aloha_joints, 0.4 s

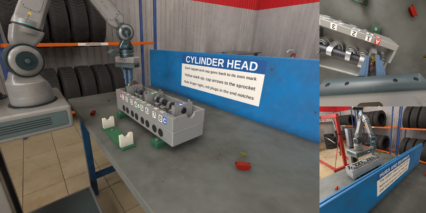R joints -11 18 -20 125 10 37 140, 452 -45 968, 1 0 -100, -41 91 -1, 12. Torso joints 544. Base. Camera 78 -841 1156, 54 77 -34, 82 -57 -1
[-0.191, 0.318, -0.348, 2.187, 0.179, 0.648, 2.437, 0.11, 0.544, 0.000, 0.000, 0.000]

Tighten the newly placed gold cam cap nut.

[-0.193, 0.320, -0.351, 2.193, 0.182, 0.641, 2.447, 0.25, 0.544, 0.000, 0.000, 0.000]
